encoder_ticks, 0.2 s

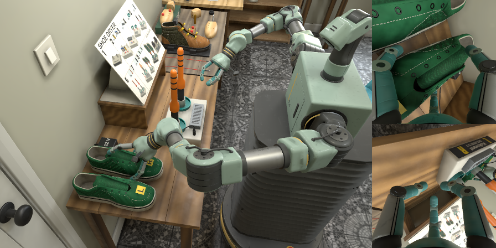R joints 16 89 -32 125 -93 33 140, 431 -317 91, 52 55 -65, 30 60 74, 31, tips 0 -24 147, 20 12 146, -21 12 147. L joints 94 28 -116 93 -159 73 78, 686 177 62, 71 13 -69, 68 13 72, 133, tips 0 75 146, 65 -37 147, -64 -37 147. Torso joints 267. Base. Camera 369 772 951, 10 -67 -73, -99 -15 1
2225,3061,1679,3469,987,2428,3638,31,0,-24,147,20,12,146,-21,12,147,3118,2362,726,3103,234,2883,2937,133,0,75,146,65,-37,147,-64,-37,147,267,0,0,2048

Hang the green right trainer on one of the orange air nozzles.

2225,3061,1679,3468,987,2428,3638,31,0,-24,147,21,12,146,-20,12,147,3117,2359,725,3099,235,2881,2937,122,0,64,146,58,-33,147,-57,-33,147,267,0,0,2048
